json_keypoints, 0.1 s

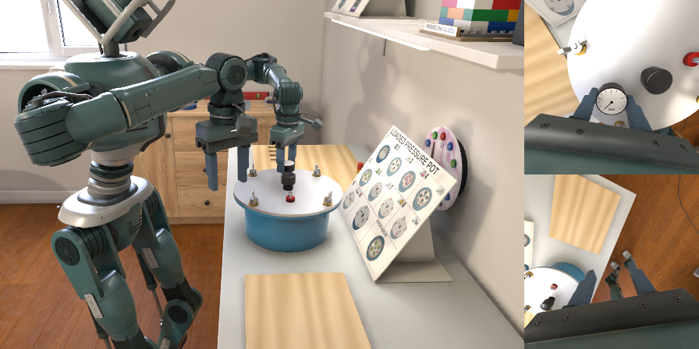R 444 -202 294, 0 0 -100, -51 -86 0, 58. L 430 208 172, 0 0 -100, -22 -97 0, 49. Base. Camera 787 -902 635, -33 86 -39, 93 37 1
{"right": {"points": [444.4, -202.1, 414.2, 463.7, -168.4, 294.2, 424.4, -235.4, 294.2]}, "left": {"points": [430.2, 208.4, 291.7, 422.4, 174.5, 171.9, 437.9, 241.6, 171.6]}, "base": [0.0, 0.0, 0.000]}

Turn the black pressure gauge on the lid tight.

{"right": {"points": [444.3, -202.6, 414.2, 463.7, -168.8, 294.2, 424.3, -235.8, 294.2]}, "left": {"points": [429.9, 207.4, 291.8, 409.4, 184.3, 171.9, 449.9, 230.0, 171.7]}}
